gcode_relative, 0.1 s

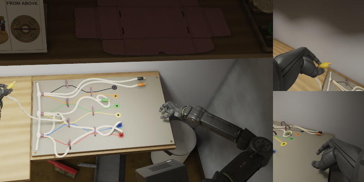R 534 -247 52, 7 57 -82, 99 -13 0, 13, tips 13 22 105, 13 57 106, 6 36 62, -8 33 55, -18 33 50. L 633 402 306, 47 -61 -64, -78 -62 1, 4, tips 14 -27 105, 13 -51 106, 6 -37 55, -8 -35 49, -18 -34 45. Base. Camera -134 275 1385, 50 -27 -82, -28 -95 14

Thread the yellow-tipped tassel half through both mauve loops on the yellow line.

T1 G91 G1 X0.0 Y0.0 Z0.0 A0.0 B0.0 C0.0 S13.2
T2 G91 G1 X1.4 Y17.5 Z-15.8 A1.1 B1.2 C2.8 S0.0
T2 M100 (index) 0.0 1.8 -0.8
T2 M100 (little) -0.1 -0.3 -1.3
